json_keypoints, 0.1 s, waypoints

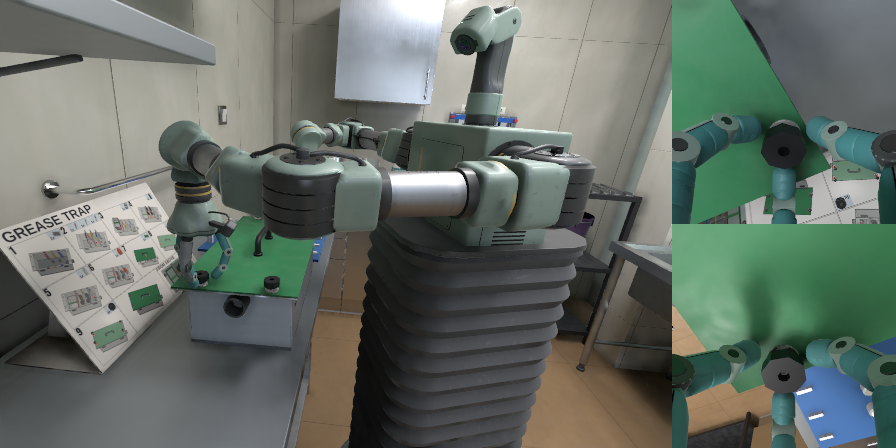R 319 -374 175, 0 0 -100, 34 -94 0, 38, tips 0 -27 146, 23 13 146, -23 13 146. L 570 -8 175, -1 0 -100, 27 96 0, 38, tips 0 27 146, 24 -13 147, -23 -13 147. Base. Camera 469 618 492, -24 -92 -32, -97 23 7
{"right": {"points": [319.4, -373.4, 294.9, 309.2, -346.8, 174.8, 328.9, -401.1, 175.0], "thumb": [0.0, -27.1, 146.1], "index": [23.4, 13.1, 146.4], "middle": [-23.3, 13.1, 146.1]}, "left": {"points": [571.1, -7.6, 295.3, 578.0, 20.0, 175.2, 562.4, -35.6, 175.4], "thumb": [0.0, 26.7, 146.5], "index": [23.6, -13.4, 146.7], "middle": [-23.4, -13.3, 146.9]}, "base": [0.0, 0.0, 0.000]}

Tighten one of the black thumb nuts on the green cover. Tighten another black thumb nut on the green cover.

{"right": {"points": [318.1, -374.0, 295.3, 289.8, -372.1, 175.2, 347.0, -376.5, 175.4], "thumb": [0.0, -25.8, 146.1], "index": [22.6, 13.0, 146.2], "middle": [-23.4, 13.0, 146.1]}, "left": {"points": [569.9, -7.5, 294.5, 547.5, 10.2, 174.5, 592.1, -26.1, 174.6], "thumb": [0.0, 26.2, 146.5], "index": [23.7, -13.4, 146.7], "middle": [-23.5, -13.3, 146.8]}}
